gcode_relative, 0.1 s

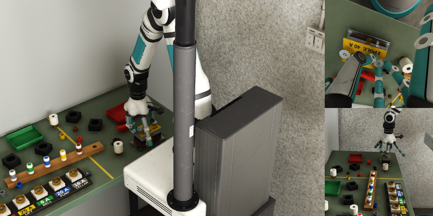R 420 -83 82, 0 0 -100, 66 76 0, 18, tips 0 -17 148, 111 -36 131, 10 13 148, -10 14 148, -112 -36 129. Base. Camera -748 928 1250, 59 -57 -57, -70 -71 -1

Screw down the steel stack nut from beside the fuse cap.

G91 G1 X0.0 Y0.0 Z0.0 A0.0 B0.0 C0.0 S1.8
M100 (thumb) 0.0 8.5 -5.1
M100 (index) -1.2 0.1 1.3
M100 (middle) -3.7 -4.2 -4.4
M100 (ring) 4.8 -6.1 -3.3
M100 (little) 0.1 0.0 1.1
